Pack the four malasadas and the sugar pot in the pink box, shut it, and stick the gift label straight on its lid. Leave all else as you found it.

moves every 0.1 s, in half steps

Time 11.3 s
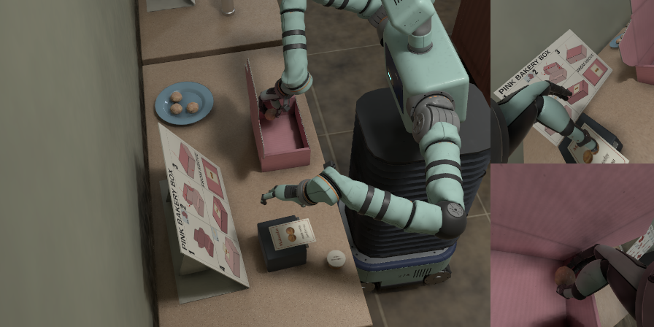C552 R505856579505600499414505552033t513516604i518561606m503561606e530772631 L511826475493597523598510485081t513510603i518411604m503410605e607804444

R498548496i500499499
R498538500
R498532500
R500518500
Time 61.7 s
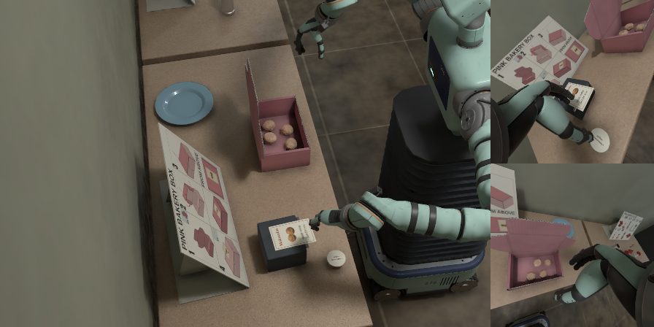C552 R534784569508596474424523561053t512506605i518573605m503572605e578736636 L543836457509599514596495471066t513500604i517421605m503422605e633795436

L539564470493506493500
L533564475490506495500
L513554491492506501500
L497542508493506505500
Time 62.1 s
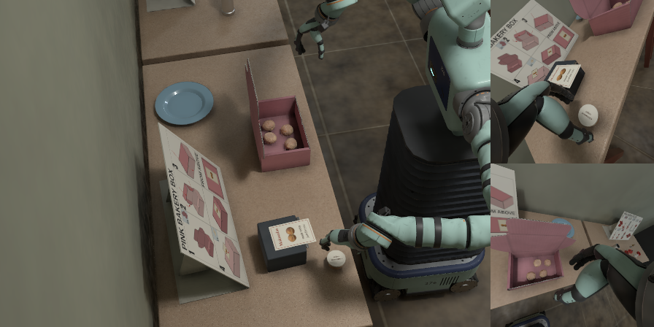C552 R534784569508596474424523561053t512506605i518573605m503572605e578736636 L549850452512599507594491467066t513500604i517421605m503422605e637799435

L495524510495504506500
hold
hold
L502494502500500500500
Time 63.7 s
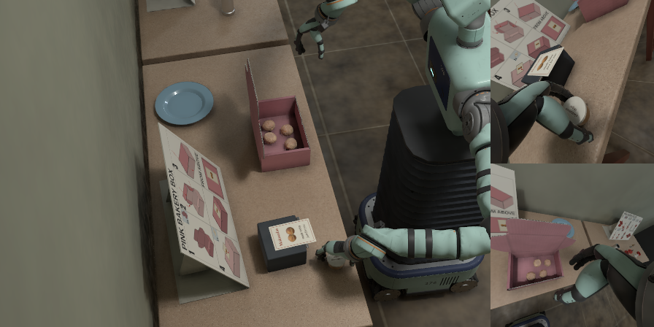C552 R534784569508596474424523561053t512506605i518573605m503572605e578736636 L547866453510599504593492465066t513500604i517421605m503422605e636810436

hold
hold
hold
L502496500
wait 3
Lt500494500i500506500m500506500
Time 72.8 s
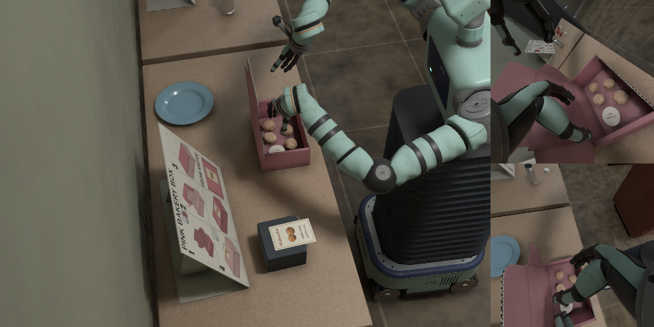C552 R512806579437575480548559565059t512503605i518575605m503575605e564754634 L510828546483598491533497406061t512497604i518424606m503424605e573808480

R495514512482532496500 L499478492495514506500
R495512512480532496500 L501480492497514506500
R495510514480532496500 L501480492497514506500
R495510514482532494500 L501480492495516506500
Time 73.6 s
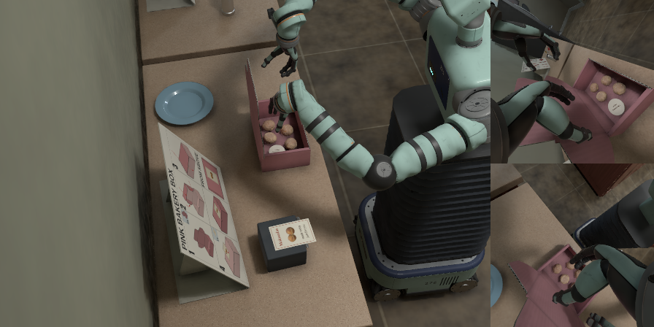C552 R509811585436576490575565516059t512503605i518575605m503576605e560763641 L508820542473596491511494401061t512497604i518424606m503424605e572804480

R490504515481530492500 L499484492497516506500
R489504513481530492500 L497484492497516506500
R487502513481530492500 L497484490497516506500
R485502511479530492500 L495484487497516506500
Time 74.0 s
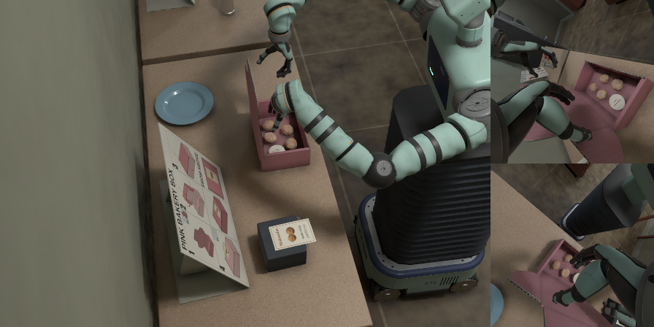C552 R505812588439579494579560488059t512503605i518575605m503575605e560768645 L507818540468594494498493400061t512497604i518424606m503424605e572803480

R481504508479530490500 L493484487497516506500
R477504508479528490500 L493486487499518506500
R475502508479528492500 L491488485499518506500
R473502507477528492500 L489490485499518506500
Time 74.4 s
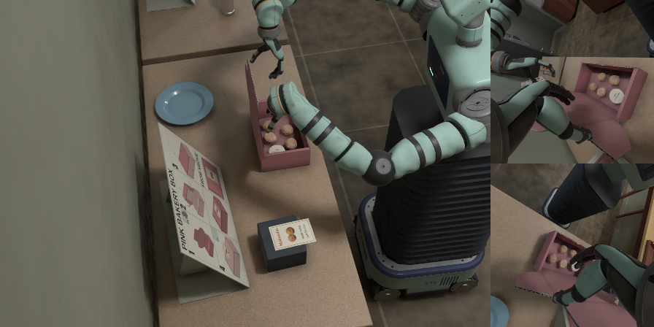C552 R500814589444583493577549460059t512503605i518575605m503575605e558773647 L504815536463593498485492402061t512497604i518424606m503424605e571801481

R473502507477526490500 L487494485500518504500
R471502509477526490500 L486494483502518504500
R471502509477528490500 L486494483501518506500
R473502509477526490500 L486496481501518506500
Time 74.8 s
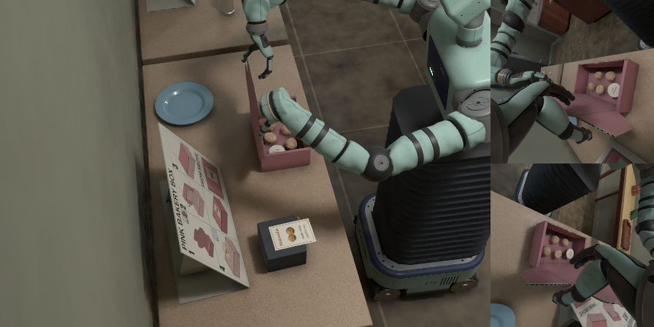C552 R493815591450586489570533437059t512503605i518575605m503575605e557778647 L500815533460591505471492405061t512497604i518424606m503424605e570800484

R473502511477526490500 L488496481501520506500
R479500510481520492500 L491496487501516506500
hold
L502496498
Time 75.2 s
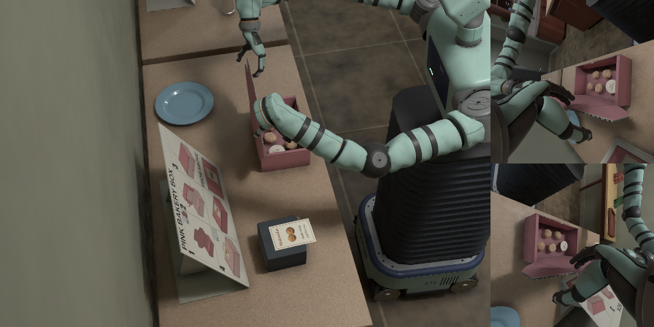C552 R489816592453587485564522427059t512503605i518575605m503575605e557782647 L498815531458590509463492408061t512497604i518424606m503424605e570799486

hold
hold
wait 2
R504498498
hold
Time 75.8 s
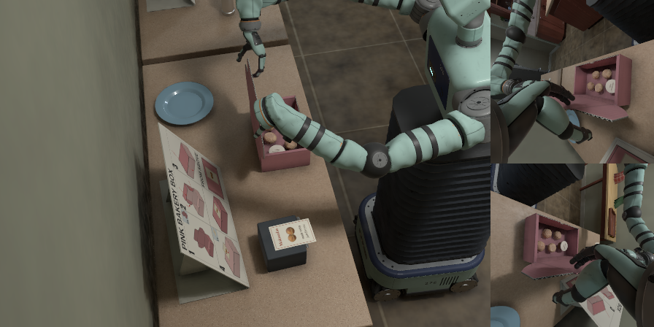C552 R489816592453587485564523427059t512503605i518575605m503575605e557782647 L498814531458590509463492408061t512497604i518424606m503424605e570799486

hold
R504498498500502500500
hold
R504500500 L504502498
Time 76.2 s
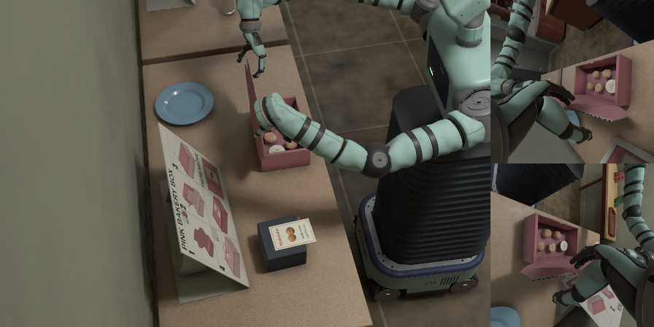C552 R489816592453587486564523426059t512503605i518575605m503576605e557782647 L498814531458590509463492408061t512497604i518424606m503424605e570799486

R502518500496500496500 L502520498502500498500
R502536500495502491500 L500538500503502494500
R502544500493504489500 L500548500503502494500
R504544502493506489500 L502546502502500496500
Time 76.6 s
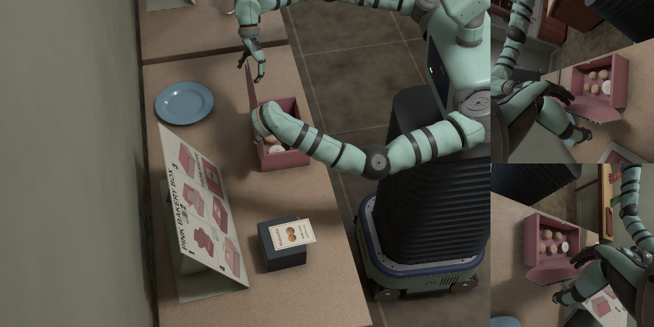C552 R489823592457589483564516425059t512503605i518575605m503575605e556786646 L498822530461591511462494408061t512497604i518424606m503424605e570803486

R508526501495516489500 L506526503503488494500
R512508501497528492500 L510506501501474494500
R516498500499534492500 L514498501500468496500
R516494498499534492500t501500500e508514523 L516496506502466496500
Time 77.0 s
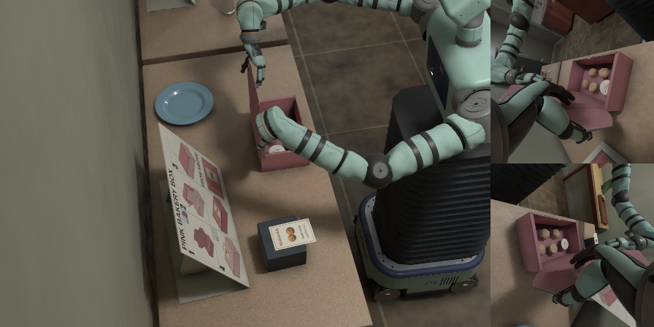C552 R490827592461592489549510414060t512503605i518575605m503576605e557790651 L499826531463593505477496403061t512497604i518424606m503424605e572807483

R514494497497534494500 L515498508503464494500
R513494495496536496500 L513498507502466496500
R515494495496536496500 L511496509502466496500t501499501
R515494493494536495500 L511496509502464496500
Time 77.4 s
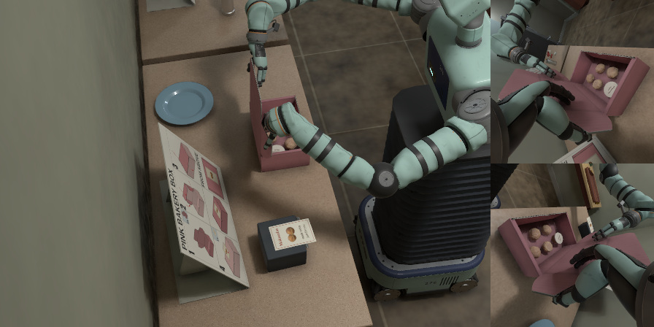C552 R493827592463593497525507403060t512502604i518575605m504575605e559792658 L501826532466594497504498400062t511499604i518424606m504425605e575809477

R515496491494536495500t502501500 L513496511502464498500t502497501
R515496489496536496500 L513496513500464500500t502495500m500501500
R515494487497536494500 L512496517502464500500t502491500i500503500m500502500
R518494482495534493500 L512496523502468500500t502488500i500505500m500504500
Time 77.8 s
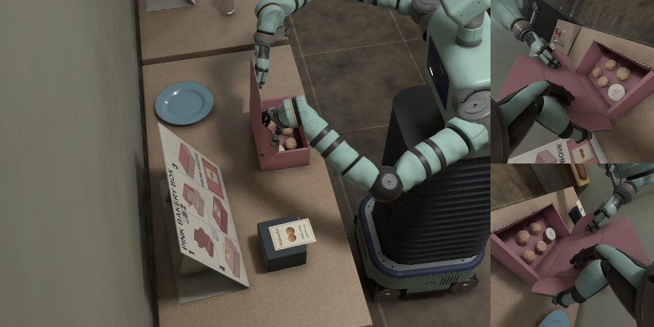C552 R496826590467594504497503400060t512502604i518575605m504574605e561792661 L504826535469594489532499405058t512496605i518425606m504426605e576809474

R527494474495520493500t502502500m499502500 L517498532498482500500t501491500m500502500
R531496469495502493500m500502501 L522498538496498500500t501504500i500498500m500497500
R522498480500484496500m500501500 L516498526494516499500t500508500
R508500497508472501500t501503501 L507500507490528499500t501508500
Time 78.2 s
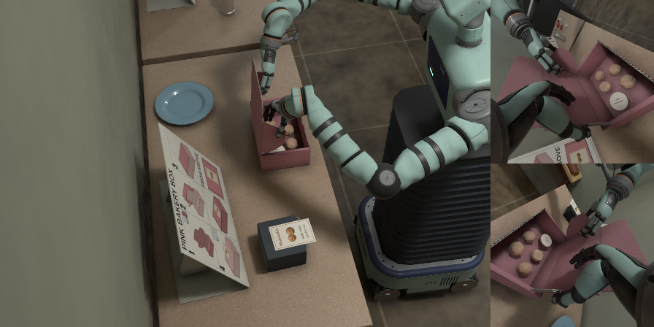C552 R501826585471596503494501400061t513502604i518575605m503577605e561792661 L507827541469594485534497406058t512496605i518426606m504425605e575808477

R495500512512466503500m500499500 L499498488488532497500t501504500
R490500523512466503500t501503501 L497496474486532495500
R488498525512466505500 L495496469488532497500
R490496525510466505500t500503500 L497494474492534499500t500498500
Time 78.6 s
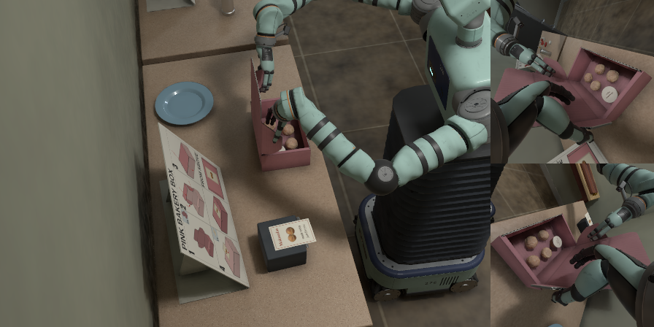C552 R498827589468595503520510402059t514504605i518575605m503576605e559790658 L506827537468593485510487401064t513501604i518425606m504424605e574806478

R492492523506464505500 L498490476494536499500
R492490519503464506500t499500500 L498490476496536500500t500497500
R492488517501466506500t499498500 L498490478498536500500
R494488516499470506500 L500490482500532502500
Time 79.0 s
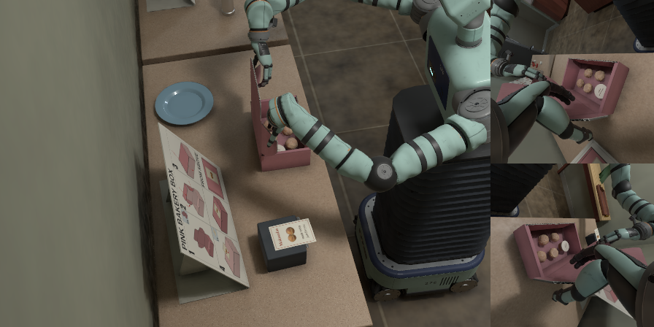C552 R496825593464593496545513412058t514505605i518575605m503576605e558788655 L505825532465593492481485403061t513498604i518425606m504424605e573804479

R499490508498482504500 L501492490500518502500
R502494502500494500500 L502496496500506500500
R504496500
hold
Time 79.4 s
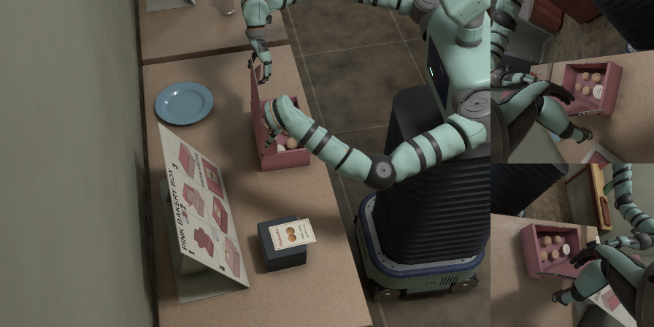C552 R495824594464593492552514416059t513504605i518575605m503576605e558787654 L505825530463593496473485405061t513498604i518425606m504424605e572804480

hold
hold
R502498502502492502500t499503500i500494501m500495500 L500498496498510500500t500495500i500503500m500505500
R503500506504484502500 L499498494494522499500
R503500506506482503500t500503500i500495500m500495500 L499498494494526499500t500495500m500505500
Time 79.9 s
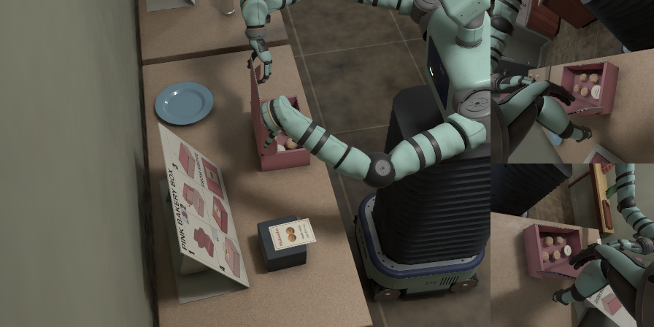C552 R495825595463593491557515419054t513505605i518571606m503572605e558787653 L504825530463593497465483408055t513494604i518427606m504428605e571803482

R504498504506482503500t500503500i500497500m500495500 L500496496496528500500t500495500i500503500m500505500
R504496504504482502500t500503500i500496500m500495500 L501496494496528502500t500495500m500505500
R504494504504484502500t500503500i500495500m500495500 L502496496498524502500t499495500i500503500m500505500
Rt500503500i500495500m500495500 L502496498498514500500t499496500i500503500m500505500
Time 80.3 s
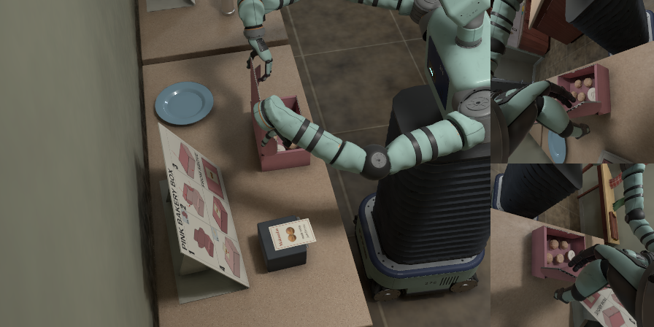C552 R495825596463592489567519429045t513509605i517566606m503566606e557785650 L503825529463593502447481417045t513489604i518430606m504433605e570800486

Rt500503500i500495500m500495500 Lt500496500i500504500m500505500
Rt500504500i500494500m500495500 Lt500496500i500504500m500505500
Rt500504500i500494500m500494500 Lt500496500i500505500m500505500
Rt500504500i500494500m500494500 Lt500496500i500506500m500505500
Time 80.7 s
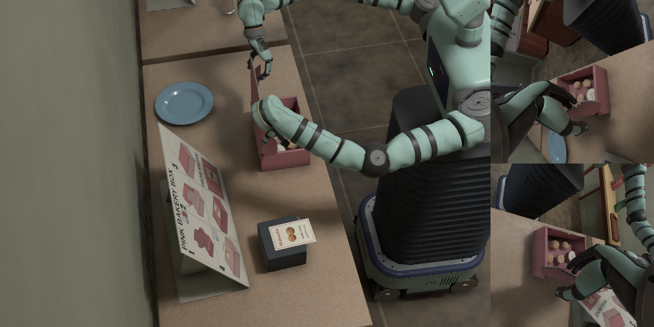C552 R495825596463592490568519429035t513513605i517559606m503560606e557785650 L503825529463593502446480418035t513484605i518435606m504439605e569800487

Rt500505500i500494500m500494500 Lt500496500i500507500m500505500
Rt500505500i500493500m500494500 Lt500496500i500507500m500505500
Rt500506500i500493500m500494500 Lt500496500i500507500m500505500
Rt500506500i500493500m500494500 Lt500496500i500507500m500505500
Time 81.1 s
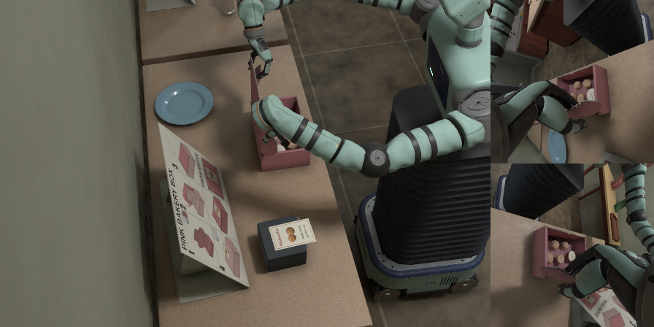C552 R495825596463592490568519429021t513518605i517552606m503552606e557785650 L503825529463593502446480418023t513480605i518443606m504445606e569800487

Rt500506500i500493500m500494500 Lt500495500i500507500m499505500
Rt500506500i500493500m500494500 Lt500495500i500507500m499506500
Rt500507499i500494499m500494499 Lt500495500i500507500m500506500
Rt500507499m500494499 Lt500495500i500508499m500506499
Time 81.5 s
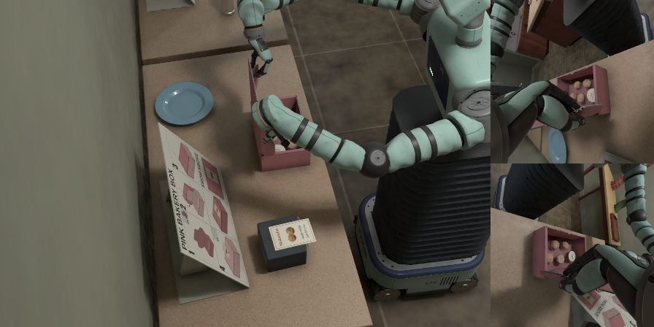C552 R495825596463592490568519429007t513525605i517544606m503546606e557785650 L503825529463593502446480418011t513475605i518452606m503452606e569800487

Rt500506500m500498500 Lt500495500i500507499
Rt500505499i500497499m500498499 Lt500495500m500500499
R504498500t501512496i499492497m501495497 Lt500496499i500503499m500502499
Rt502518493i499488495m501492495 Lt501489496i499507497m501505498
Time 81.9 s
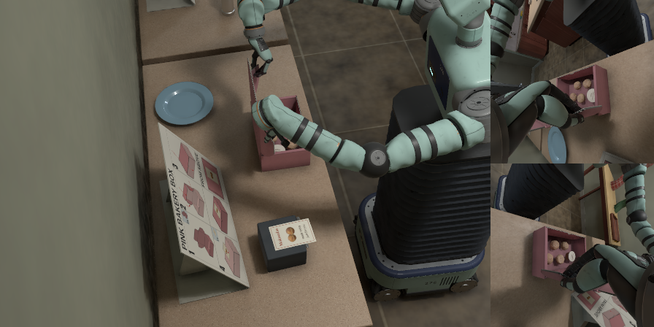C552 R495824596463592490568519429002t513529605i517540605m503545606e557785650 L503825529463593502446480418003t513471605i518458605m503453605e569800487

Rt502518492i499488494m501491495 Lt502483493i499511495m501508497
Rt503519492i500488494m500490495 Lt502482492i499512494m501509496
Lt502482493i499513494m500509496
Rm501491496
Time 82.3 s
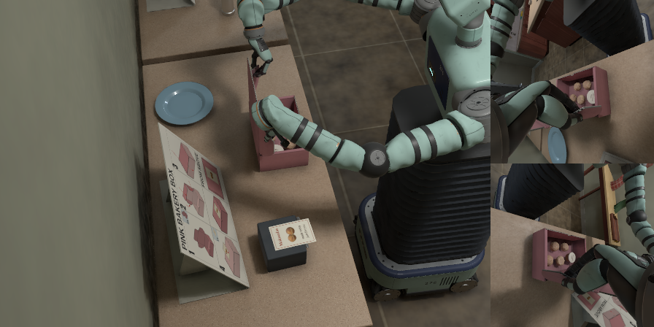C552 R495825596463592489568519429000t511529604i517539604m502544605e557785650 L503825529463593502446481418000t512469604i516459605m504455605e569800487

Rt504519493
hold
hold
hold
hold
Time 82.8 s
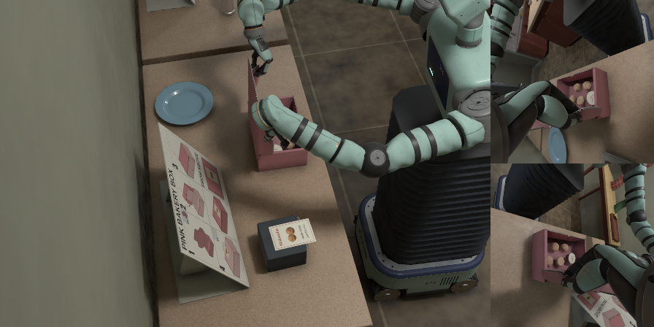C552 R495825596463592489568519429000t512530604i517539604m504543605e557785650 L503825529464593502445481418000t511469604i515459605m503455605e569800487

R506498499500506500500 L508496501502492502500
R513500493496518498500 L511496507506478501500t505482492
R517498488494526495500 L515498512508466501500
R519496486492530495500 L516498518510464501500
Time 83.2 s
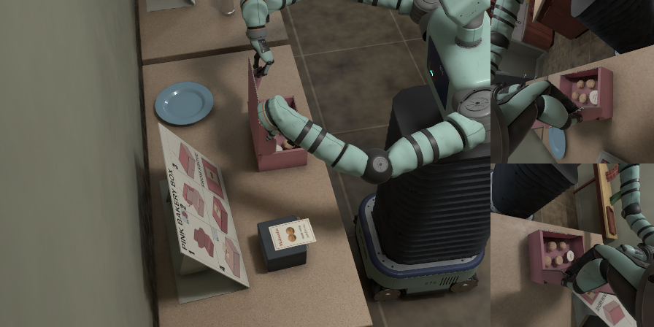C552 R497825595464593492559516421000t512529604i517539604m504542605e558787654 L505825531463593500458483411000t512469604i515459605m503456605e571803482

R516494481490530497500 L514496519512466503500
R512494477488528499500 L510494525514466503500
R509496473486526501500 L503494530516468506500
R507496469482524500500m500496497 L499496534515470510500m501504498
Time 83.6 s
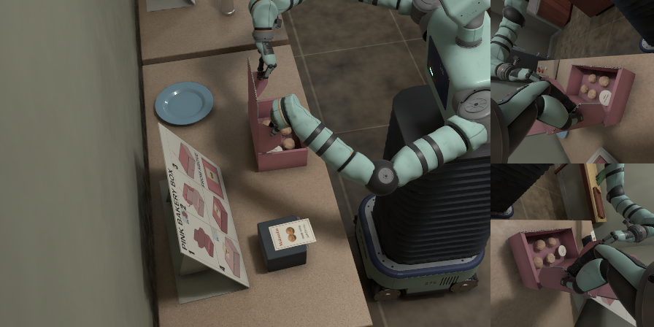C552 R499824590463593492540509409000t514529604i517539604m504540604e560790659 L506825536461592499483492402000t513469604i515459605m503459604e574808478

R513502473480522504500 L505502531517472514500
R524508484477518508500i499487494m500498499 L518506524518476518500t501482493i501514494m500501500
R535512495477510512500 L533512515516484522500
R542520506479502514500 L544520506510492523500
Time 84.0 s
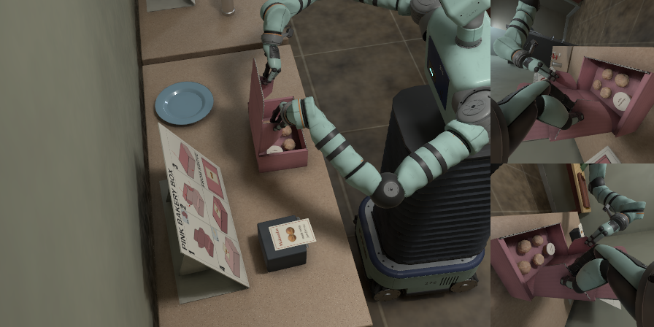C552 R503826586456588483527495404000t515530604i518541605m504539603e564797667 L509826541449586502502503400000t515469604i517458605m504460604e579817473

R545528508482496518500 L548526503508498525500t499482493i499514493m500502498e545566476
R543534508482494522500t500519492m500499500 L546532504507500529500
R539540508482492524500 L540540504505502533500i499512494
R536542506482492524500 L536544506505504535500
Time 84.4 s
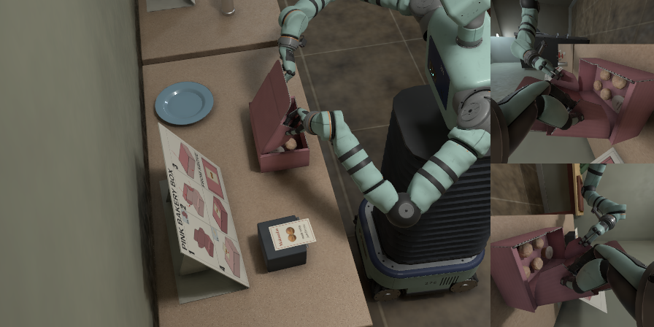C552 R512833587443577470532486406000t514530604i519541605m504540604e573806678 L518833542431572505502509400000t515469604i518458605m503460603e591832468

R532546503482492524500 L532548505505506535500
R526550503483494526500 L526550503505506533500t500483493i501515493
R520550500484498525500 L520548500503504528500
R514546499484502521500 L514546501503500526500
